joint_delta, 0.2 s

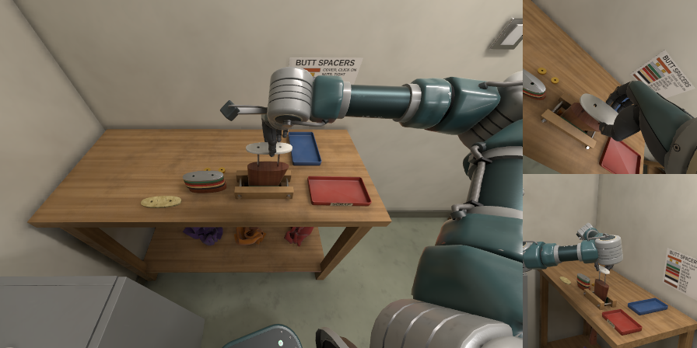R joints 111 57 -102 123 -117 81 -101, 524 -169 1018, 3 -4 -100, 98 -20 4, 38, tips 15 20 124, 21 74 125, 4 73 125, -13 69 121, -28 69 109. Torso joints 647. Base. Head -18 48. Camera 137 -19 1366, 63 -21 -75, -30 -95 1

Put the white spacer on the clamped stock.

R499483498480510517507485t500506499i500497500m500497499r500500500l500500500 B500500500 E500500
